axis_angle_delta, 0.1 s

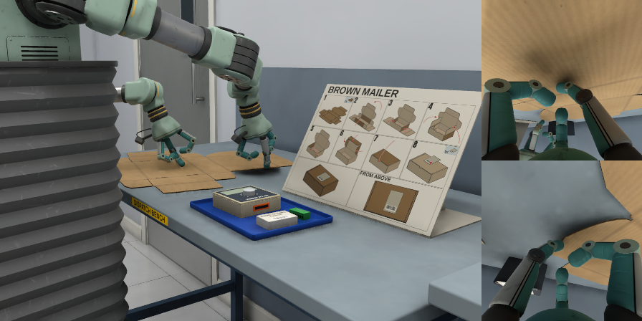R 656 -122 835, 31 -7 -95, 37 93 5, 12, tips 0 -5 149, 16 10 108, -16 10 109. L 540 124 816, 28 -30 -91, 35 92 -20, 10, tips 0 -2 145, 16 -9 108, -16 -10 108. Base. Camera -382 -1072 1125, 69 70 -20, 71 -70 0

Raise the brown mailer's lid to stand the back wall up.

right position: 0.5 1.2 1.9; rotation: 0.96 -0.16 0.24 0.6; gripper: 1.6; thumb: 0.0 1.4 -0.8; index: 0.0 0.0 0.1; middle: 0.0 0.0 0.1
left position: -0.6 -0.3 -2.4; rotation: 0.48 0.86 -0.15 1.6; gripper: 2.9; thumb: 0.0 3.2 1.1; index: 0.0 0.0 0.0; middle: 0.0 0.0 0.0
base: 0.0 0.0 0.0
